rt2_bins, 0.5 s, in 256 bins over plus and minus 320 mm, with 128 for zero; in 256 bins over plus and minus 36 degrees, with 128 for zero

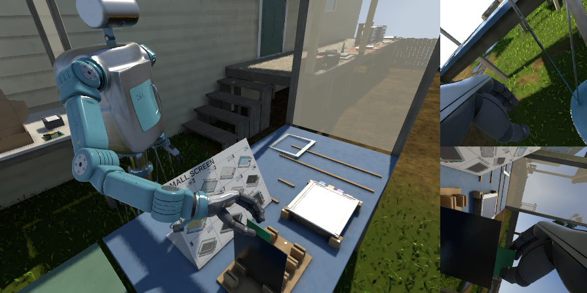R 607 -508 1104, 81 -28 -51, 40 90 15, 26, tips 15 26 124, 21 67 125, 4 67 125. L 90 256 733, 0 0 -100, -98 21 0, 40, tips 15 -19 125, 21 -75 125, 4 -75 126. Base. Camera 595 -891 1552, -15 85 -50, 99 15 -4

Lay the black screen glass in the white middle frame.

0 130 127 123 128 128 128 196 128 130 128 128 127 128 128 127 128 128 128 128 128 128 128 147 128 128 128 128 128 128 128 128 128 128 128 128
